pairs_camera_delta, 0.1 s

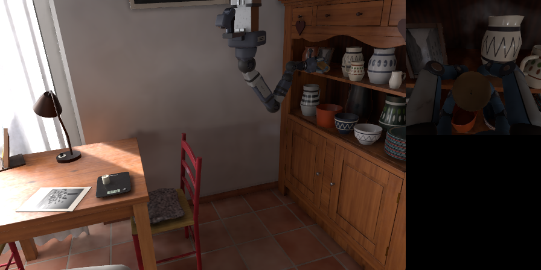R 794 -465 1936, 94 -13 30, 25 89 -37, 39, tips 0 -23 142, 22 -1 142, 6 31 144, -32 -6 145. Base. Camera 788, -6 -93 -37

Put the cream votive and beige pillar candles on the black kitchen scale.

position x=+0 y=+0 z=+0 rotation rx=+0.0 ry=-0.1 rz=+0.0 grip=-15 thumb thumb_x=+0 thumb_y=+1 thumb_z=-1 index index_x=-5 index_y=+1 index_z=-2 middle middle_x=-9 middle_y=-15 middle_z=-5 ring ring_x=+17 ring_y=+8 ring_z=-6 | base forward=+7 left=-2 turn_left=-1.8
